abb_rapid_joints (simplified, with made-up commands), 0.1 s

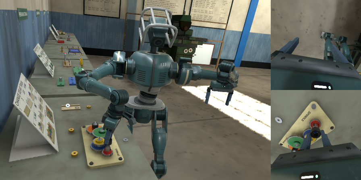R joints 83 31 -81 75 -103 102 -35, 549 -213 102, -3 -17 -98, 98 -21 1, 33. L joints 148 95 -122 132 -76 112 -139, 272 373 208, -1 0 -100, 0 -100 0, 110. Torso joints 403. Base. Camera 1277 -156 607, -94 5 -34, 2 99 10
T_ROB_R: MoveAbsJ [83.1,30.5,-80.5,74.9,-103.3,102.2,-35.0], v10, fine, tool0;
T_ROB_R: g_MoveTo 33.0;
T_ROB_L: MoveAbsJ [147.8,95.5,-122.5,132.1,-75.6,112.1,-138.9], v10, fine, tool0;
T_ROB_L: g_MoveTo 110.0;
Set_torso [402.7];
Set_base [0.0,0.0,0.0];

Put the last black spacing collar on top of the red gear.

T_ROB_R: MoveAbsJ [82.6,30.5,-80.7,74.8,-103.6,101.7,-34.9], v40, fine, tool0;
T_ROB_R: g_MoveTo 21.0;
Set_base [0.1,0.1,0.0];
